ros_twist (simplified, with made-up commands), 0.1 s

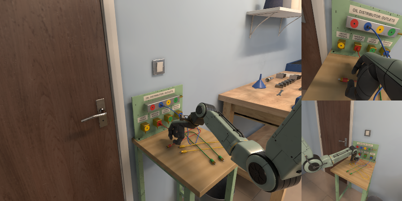R 559 360 27, -18 33 -93, 87 49 0, 10, tips 22 36 129, 23 77 131, 8 53 89, -13 48 80. Base. Camera -248 296 546, 92 20 -33, 20 -98 -4

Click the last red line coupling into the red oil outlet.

twist: {linear: {x: -0.018, y: 0.032, z: -0.064}, angular: {x: -0.06, y: 0.01, z: 0.00}}
gripper: {position: 0.010}
thumb: {thumb_x: 0.000, thumb_y: 0.000, thumb_z: 0.000}
index: {index_x: 0.000, index_y: 0.000, index_z: 0.000}
middle: {middle_x: 0.000, middle_y: 0.000, middle_z: 0.000}
ring: {ring_x: 0.000, ring_y: 0.000, ring_z: 0.000}
cmd_vel: {linear: {x: 0.000, y: 0.000}, angular: {z: 0.00}}
